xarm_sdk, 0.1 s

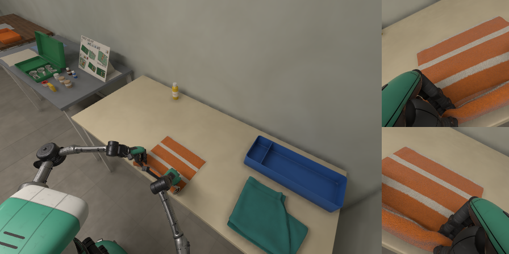R 602 -77 851, -3 27 -96, 100 0 -4, 9, tips 13 27 126, 21 51 126, 3 51 126, -13 49 122, -28 49 109. L 604 99 850, -3 -26 -96, -100 -2 4, 6, tips 15 -29 126, 22 -50 125, 4 -50 126, -13 -47 122, -28 -49 109. Base. Camera 304 -437 1761, 55 39 -74, 59 -80 1
right.set_servo_cartesian([602.5, -77.3, 850.5, -177.9, -15.4, 89.5])
right.set_gripper_position(77)
right.move_thumb(13.4, 27.0, 126.1)
right.move_index(20.7, 50.9, 125.8)
right.move_middle(3.3, 50.5, 126.2)
right.move_ring(-13.2, 48.6, 122.0)
right.move_little(-27.9, 48.9, 109.3)
left.set_servo_cartesian([603.6, 99.2, 850.5, 177.9, -15.3, -88.4])
left.set_gripper_position(50)
left.move_thumb(15.3, -29.0, 126.2)
left.move_index(21.6, -49.7, 125.5)
left.move_middle(4.2, -49.7, 126.2)
left.move_ring(-12.9, -47.3, 122.1)
left.move_little(-27.8, -49.4, 109.4)
base.move(0.0, 0.0, 0.0)

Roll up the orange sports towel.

right.set_servo_cartesian([609.6, -77.7, 848.3, -167.7, -14.8, 86.9])
right.set_gripper_position(2)
right.move_thumb(15.8, 49.1, 120.0)
right.move_index(19.9, 42.1, 122.9)
right.move_middle(4.3, 44.6, 123.2)
right.move_ring(-12.9, 47.4, 121.4)
right.move_little(-28.0, 48.8, 109.3)
left.set_servo_cartesian([610.6, 99.8, 848.3, 168.2, -14.9, -85.9])
left.set_gripper_position(3)
left.move_thumb(16.7, -49.3, 120.9)
left.move_index(20.3, -41.0, 122.5)
left.move_middle(4.6, -43.9, 123.3)
left.move_ring(-12.1, -47.6, 122.0)
left.move_little(-27.8, -49.3, 109.4)
